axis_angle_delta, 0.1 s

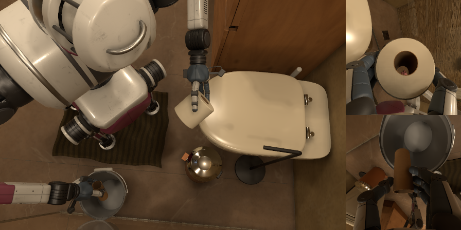R 383 -294 321, 16 32 -93, -85 -43 -29, 39, tips 0 -29 145, 23 21 146, 0 27 146, -23 21 147. L 432 210 600, 71 -57 -40, 11 -48 87, 90, tips 0 58 146, 23 -48 147, 0 -50 147, -23 -51 147. Camera 607 -61 1524, -21 18 -96, 64 77 0

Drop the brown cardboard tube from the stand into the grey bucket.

right position: -0.4 -1.0 -0.8; rotation: -0.10 0.78 -0.62 2.1; gripper: 2.4; thumb: 0.0 0.9 -0.2; index: 0.0 -0.5 -0.2; middle: 0.0 -0.4 -0.1; ring: 0.0 -0.5 -0.2
left position: 0.0 0.0 0.0; rotation: -0.75 -0.63 0.17 0.1; gripper: 7.6; thumb: 0.0 -0.7 0.1; index: 0.0 0.3 0.0; middle: 0.0 0.5 0.0; ring: 0.0 0.5 0.0
